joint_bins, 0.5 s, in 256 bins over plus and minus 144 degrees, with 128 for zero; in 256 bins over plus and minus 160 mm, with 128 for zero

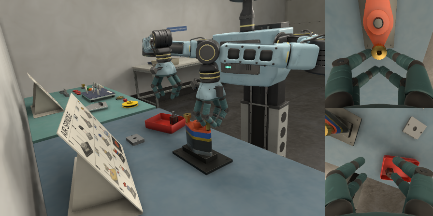R joints 100 39 -87 105 100 -97 138, 442 -119 1062, 0 0 -100, 33 -95 0, 50, tips 18 -33 131, 19 33 131, -19 33 131, -19 -33 131. L joints 89 39 -82 96 -90 98 -132, 489 146 1016, 0 0 -100, -99 17 0, 22, tips 19 19 130, 19 -19 130, -19 -6 127, -19 7 127. Torso joints 710. Base. Camera 1025 597 1297, -58 -76 -30, -77 63 -11

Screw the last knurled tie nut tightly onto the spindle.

128 128 128 128 128 128 128 116 128 128 128 128 128 128 128 128 128 128 128 128 128 128 128 127 128 128 122 65 128 138 131 128 114 132 128 124 129 128 132 129 128 128 128 128
